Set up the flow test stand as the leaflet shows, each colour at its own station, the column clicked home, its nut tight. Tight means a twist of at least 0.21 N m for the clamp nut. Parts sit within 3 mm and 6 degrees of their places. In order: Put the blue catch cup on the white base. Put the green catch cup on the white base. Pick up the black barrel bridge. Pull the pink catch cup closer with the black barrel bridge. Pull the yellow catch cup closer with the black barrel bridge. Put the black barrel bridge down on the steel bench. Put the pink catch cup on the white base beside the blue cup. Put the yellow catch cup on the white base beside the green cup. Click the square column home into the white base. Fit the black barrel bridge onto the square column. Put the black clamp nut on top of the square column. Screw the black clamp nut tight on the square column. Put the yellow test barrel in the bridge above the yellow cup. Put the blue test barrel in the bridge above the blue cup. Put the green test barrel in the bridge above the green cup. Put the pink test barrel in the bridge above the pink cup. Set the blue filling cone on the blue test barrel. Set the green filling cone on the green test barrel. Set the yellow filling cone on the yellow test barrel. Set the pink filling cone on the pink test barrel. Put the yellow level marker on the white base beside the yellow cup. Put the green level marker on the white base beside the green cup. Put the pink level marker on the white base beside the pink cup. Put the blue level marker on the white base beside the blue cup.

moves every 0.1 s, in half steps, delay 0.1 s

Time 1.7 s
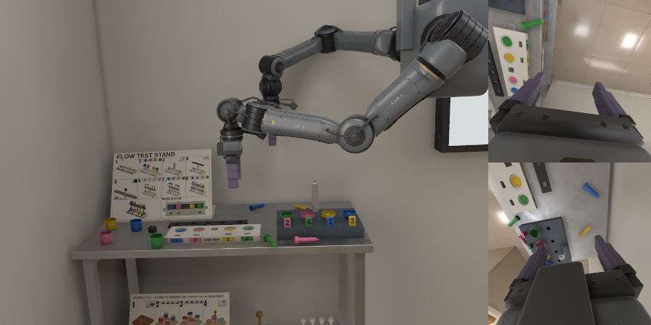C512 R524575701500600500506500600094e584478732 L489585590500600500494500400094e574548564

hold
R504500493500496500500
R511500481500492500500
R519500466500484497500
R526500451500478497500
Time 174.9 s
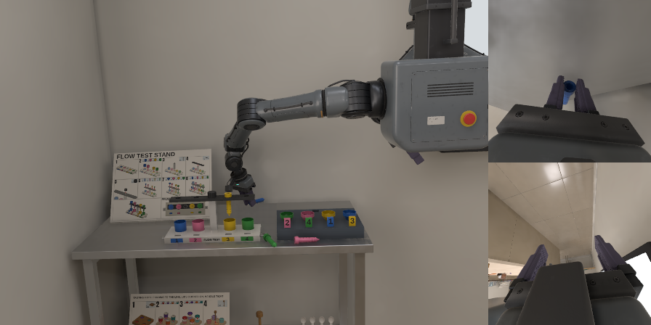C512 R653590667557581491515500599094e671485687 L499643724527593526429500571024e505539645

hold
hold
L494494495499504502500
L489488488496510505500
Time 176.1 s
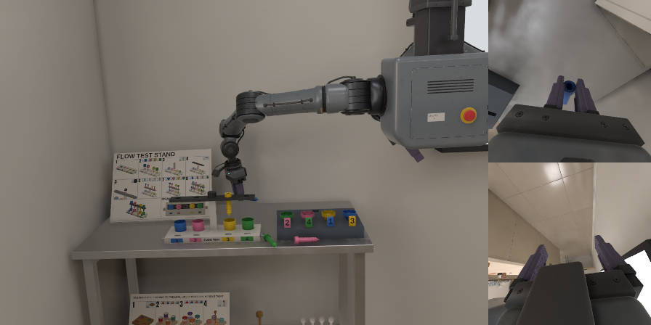C512 R653589667557581491515500599094e671484687 L486631710511599505461500592024e504533643

L465468465493532520500
L466470466496532520500
L465468467497530521500
L463468466496528523500
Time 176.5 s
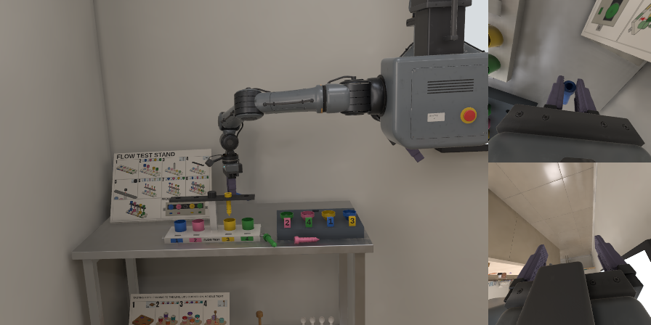C512 R653589667557581491515500599094e671484687 L479624702495600500484499599024e502531635

L465468467497530521500
L465468467499530520500
L463466469500530521500
L463466469502530523500
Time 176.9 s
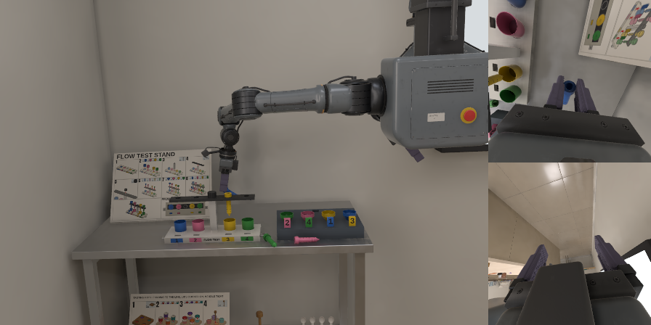C512 R653589667557581491515500599094e671484687 L471617695479598502507500600024e501530624

L465468470505530522500
L467468471506530521500e507506427
L465466470506530521500e510510424
L465466473507530519500e512508424
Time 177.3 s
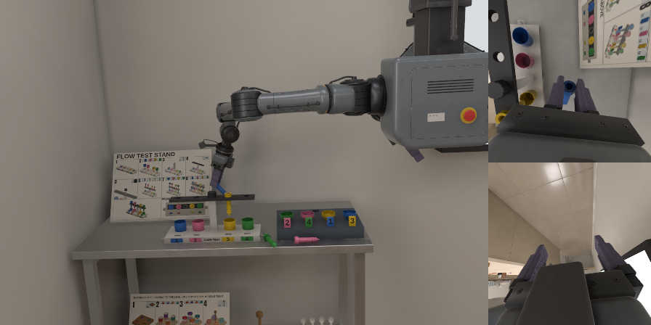C512 R653589667557581491515500599094e671484687 L463610688464593511530500596024e502531608

L465466473510530519500e519506422
L467466471510530519500e523510420
L468464473510530519500
L468466473513530519500
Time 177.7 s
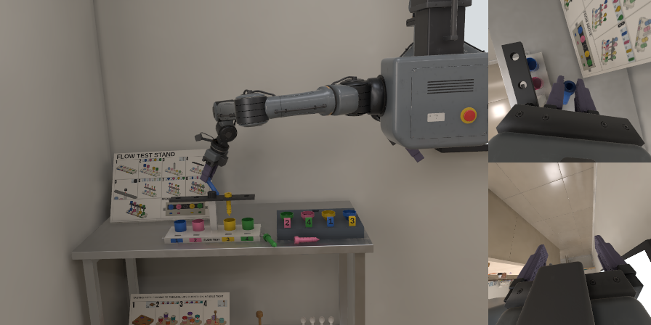C512 R653589667557581491515500599094e671484687 L456602682456586526551500586024e507532591

L468466473514530517500
L469468471514530517500
L470470474515532516500
L471474475517532514500e537518445
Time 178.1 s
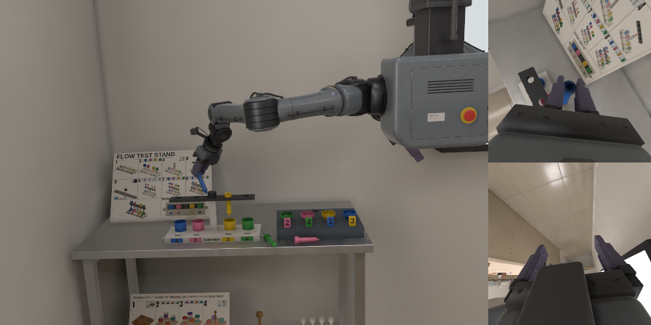C512 R653589667557581491515500599094e671484687 L449595676453576545569500573024e514533576

L471480473517530514500
L472486474517530514500
L472490474518530513500
L474494472519530511500
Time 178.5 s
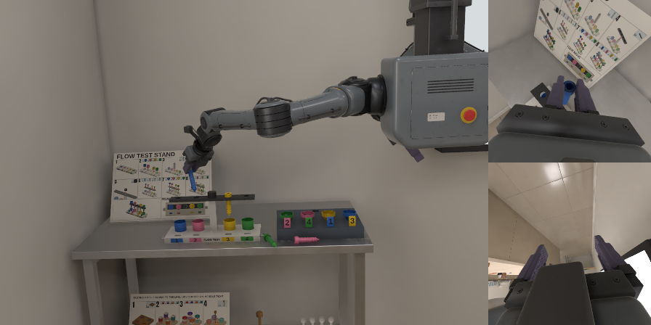C512 R653589667557581491515500599094e671484687 L442591670458564564584500554024e520537569

L475496471521530510500
L474498472519530508500
L475500474520530507500
L478502476519528506500
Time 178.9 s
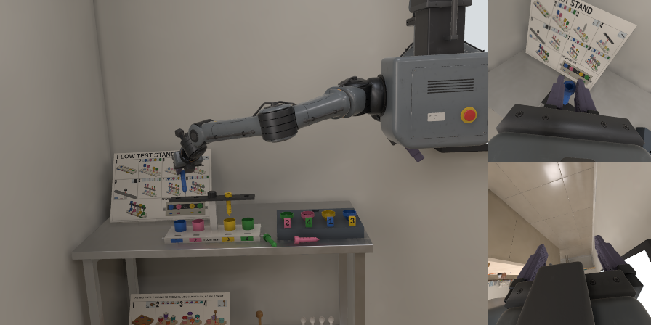C512 R653589667557581491515500599094e671484687 L437590664471551581594500534024e521539568

L484502481513520503500
L491500489509512502500
L495500496
hold
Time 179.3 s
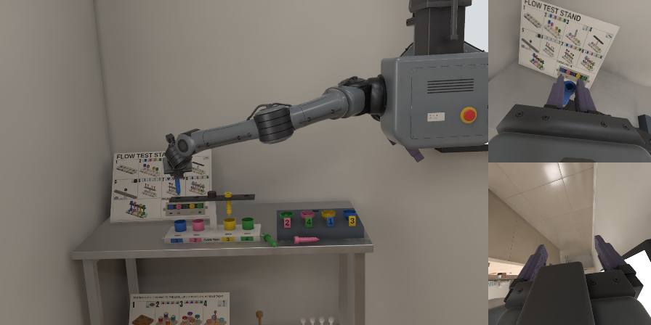C512 R653589667557581491515500599094e671484687 L434590660481542589598500521024e519540571

hold
L500508500
L499516502
L500522503
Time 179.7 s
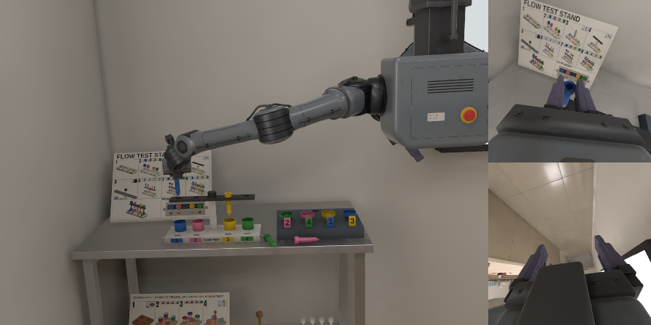C512 R653589667557581491515500599094e671484687 L433591661481543588598500521024e519541571

L500526503e500516506
L499526502500500503500e500520506
L500526500
L500528500500500500500
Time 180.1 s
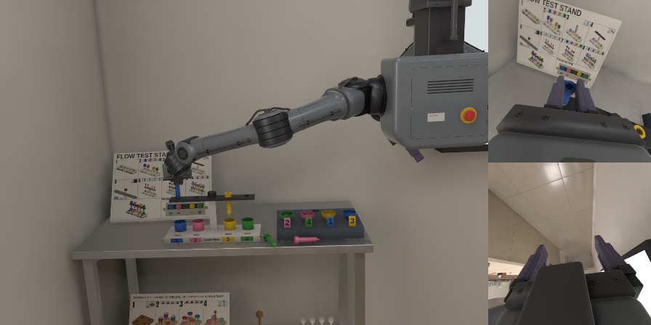C512 R653589667557581491515500599094e671484687 L433597661481542589598501521024e518544573

L500532500
L500526500
L500520500
L500512500
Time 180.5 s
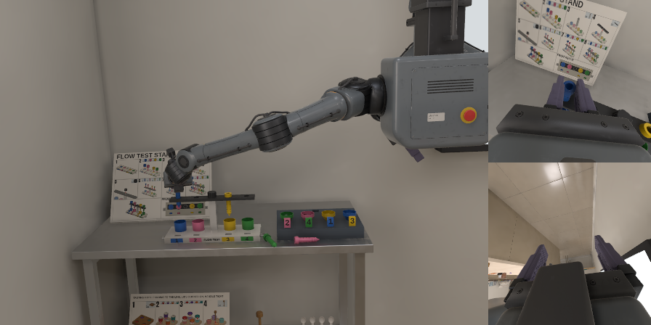C512 R653589667557581491515500599094e671484687 L433603661481542589598501521024e518547575

hold
hold
L500504500
L500510500
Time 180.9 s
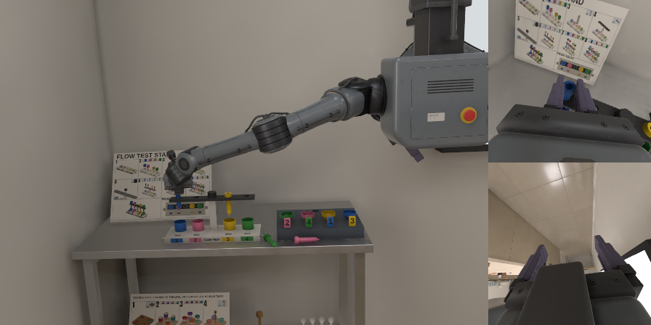C512 R653589667557581491515500599094e671484687 L433604661481542589598501521024e518547575

L500516500
L500520500
L500520500
L500520500
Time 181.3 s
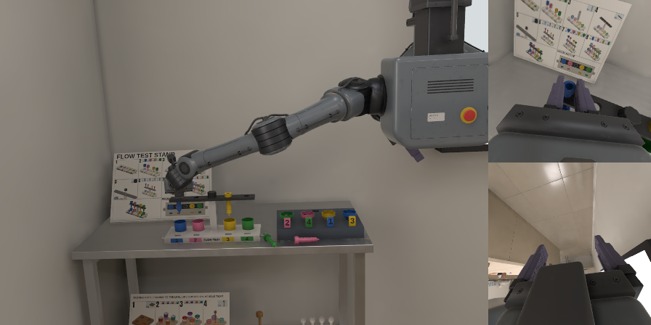C512 R653589667557581491515500599094e671484687 L433608661481542589598501521024e518549576

L500516500
L500510500
hold
hold
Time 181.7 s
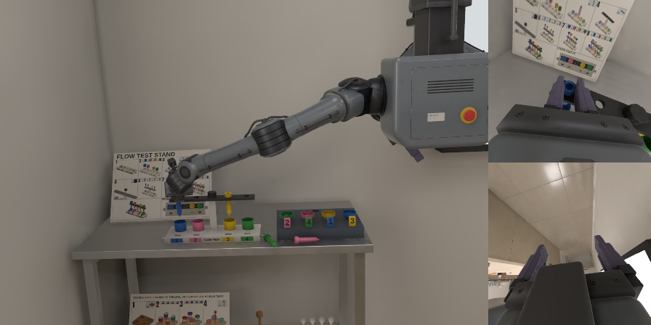C512 R653589667557581491515500599094e671484687 L433611661481542589598501521024e517550577

hold
L500500500500500500519
hold
hold
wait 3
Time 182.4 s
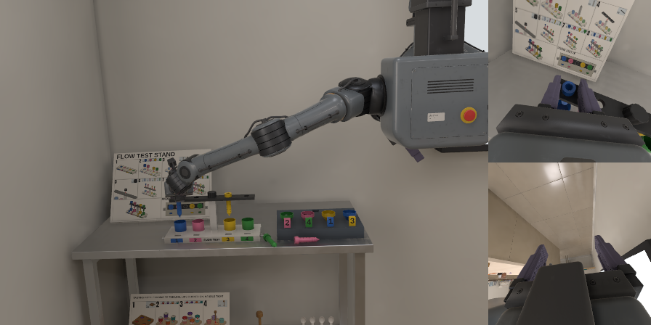C512 R653589667557581491515500599094e671484687 L433611661481542589598501521043e517550577

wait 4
L501494493
L503484487
L510474479498500499500
L519466472494500498500
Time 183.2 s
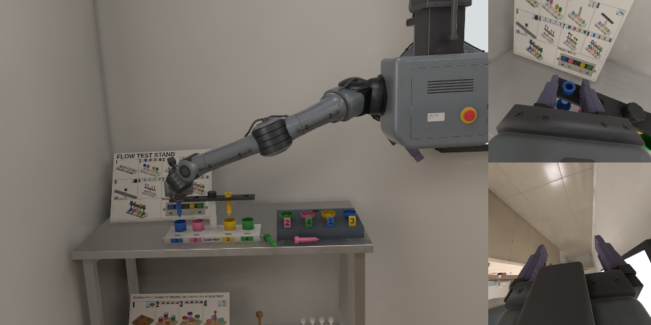C512 R653589667557581491515500599094e671484687 L434608659481542589598501521043e519548574

L539472467487498497500e529466451
L560482467480498496500e537460445
L578498467471496494500e538452446
L588510467465496491500e537444453
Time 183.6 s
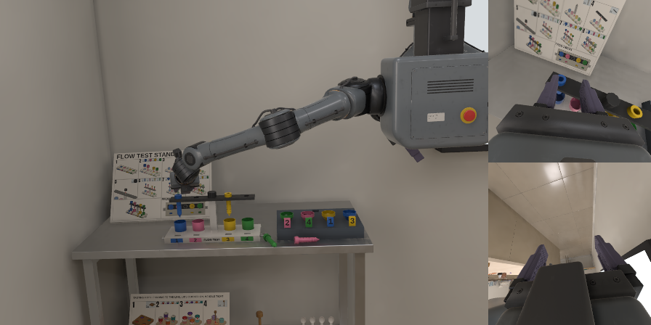C512 R653589667557581491515500599094e671484687 L444603652480553582597501523043e526539562

L593522469465496491500e534452460
L594530467467496490500
L594534467465496489500e518440482
L593538469464496490500e504414498
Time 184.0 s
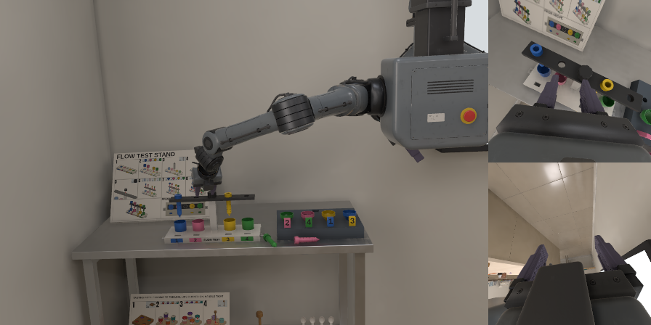C512 R653589667557581491515500599094e671484687 L462607646481572567597501526043e532531556

L593544469467496490500e490400521
L592550466467494490500e479402537
L591556467468494488500e467416554
L590558469468496488500e461442558
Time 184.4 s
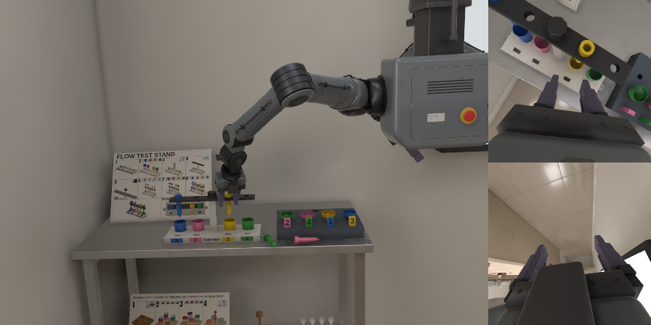C512 R653589667557581491515500599094e671484687 L485618638486590542595501530043e529506563

L588562467468496488500
L588560467468496488500
L585558468469496490500
L577552471472496489500e461522543
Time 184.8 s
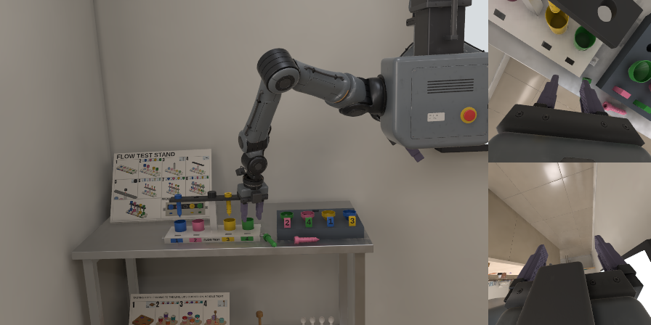C512 R653589667557581491515500599094e671484687 L504632631493598519594500533043e520505573

L558538478479496490500e469524537
L536524486487498494500e479516524
L516512493
L506502500
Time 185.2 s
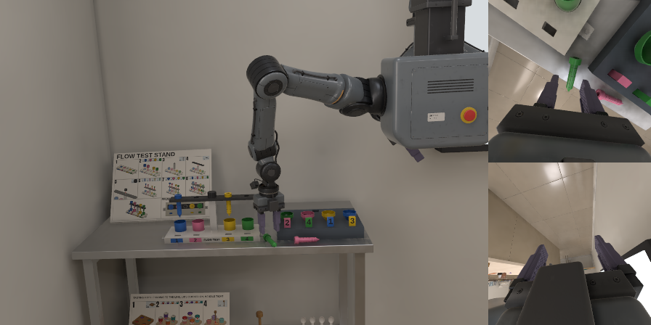C512 R653589667557581491515500599094e671484687 L515639626498600506593500536043e515509579

hold
hold
L500510500
L500520500499500502500
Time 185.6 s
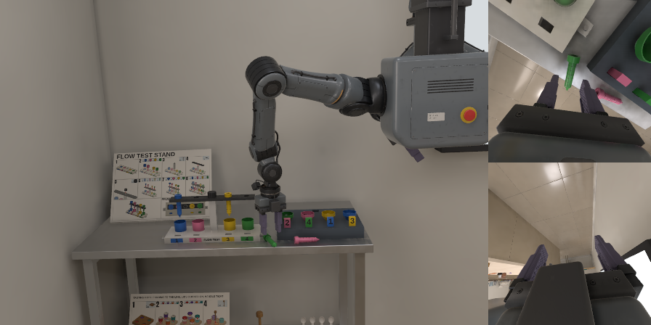C512 R653589667557581491515500599094e671484687 L516639626498600506593500536043e515509579

L500528503
L500534503
L499532502
L499528502
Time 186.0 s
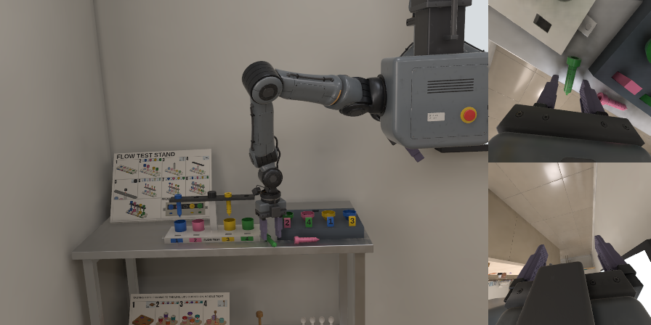C512 R653589667557581491515500599094e671484687 L516646627498600505593500536043e512513583

L500520500
L500512500
L500506500
L500502500
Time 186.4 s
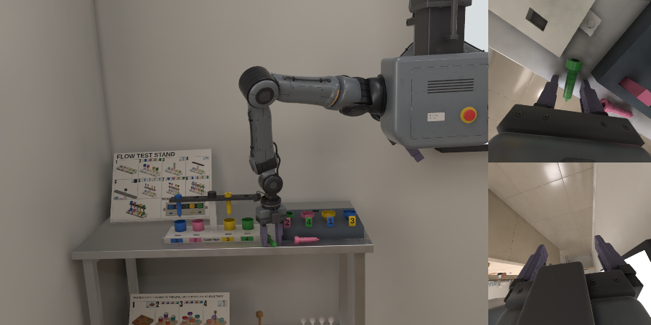C512 R653589667557581491515500599094e671484687 L516650627498600505593500535043e510515586

hold
L500500500500500500467
hold
hold
hold
